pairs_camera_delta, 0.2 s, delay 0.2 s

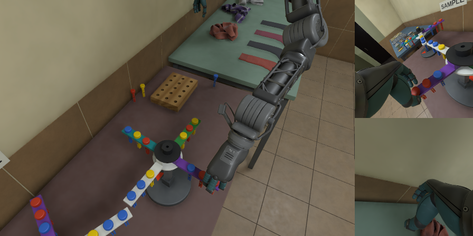R 134 -631 1325, -2 68 74, -54 -63 57, 60, tips 15 9 124, 21 84 125, 4 84 125, -12 85 122. L 106 172 623, -1 66 75, 61 -59 53, 31, tips 15 -23 124, 24 -70 126, 7 -70 125, -10 -40 66. Base. Camera 797, 2 -67 -74

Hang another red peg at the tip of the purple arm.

R: position x=+0 y=+0 z=+0 thumb thumb_x=+1 thumb_y=+0 thumb_z=+0 index index_x=+0 index_y=+0 index_z=+0 middle middle_x=+0 middle_y=+0 middle_z=+0 ring ring_x=+0 ring_y=+0 ring_z=+0 | L: position x=+17 y=-76 z=-31 rotation rx=+0.0 ry=-3.7 rz=-3.9 grip=+28 thumb thumb_x=+0 thumb_y=+14 thumb_z=+0 index index_x=-1 index_y=-15 index_z=-1 middle middle_x=+0 middle_y=-15 middle_z=+0 ring ring_x=+0 ring_y=+0 ring_z=-1 | base forward=+0 left=+0 turn_left=+0.0
